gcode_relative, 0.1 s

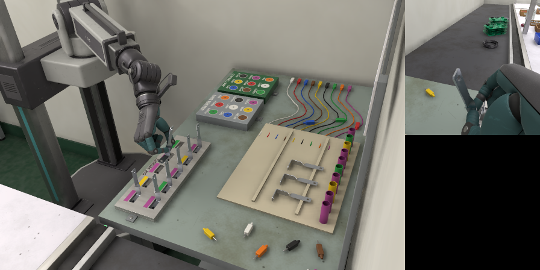R 614 -377 924, 59 -4 -81, -4 -100 2, 0, tips 18 41 103, 20 52 102, 7 32 70, -8 28 64, -17 31 56. Base. Camera 1072 -1008 1517, -40 71 -57, 89 44 -7

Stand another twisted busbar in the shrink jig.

G91 G1 X0.2 Y0.4 Z0.0
M100 (base) -20.4 -0.3 0.0
